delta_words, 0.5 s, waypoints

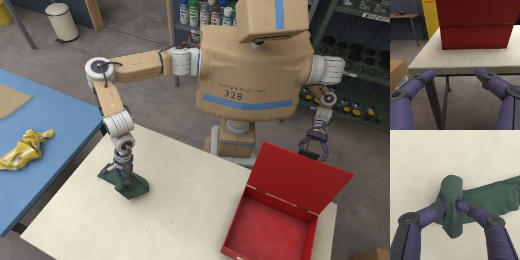R -276 919 427, -17 97 -20, -71 2 70, 2, tips 0 -12 144, 0 7 143. L 518 951 559, -41 17 -90, -91 -1 41, 58, tips 0 38 146, 0 -37 147. Base. Camera 1025, 1 80 60, 100 -1 0

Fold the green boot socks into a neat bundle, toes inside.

R left 24 down 13 away 33 tipaway 1 ccw 18 tipright 20 close 2t500526485i500467477 L left 1 away 1 open 1t500501500i500499500
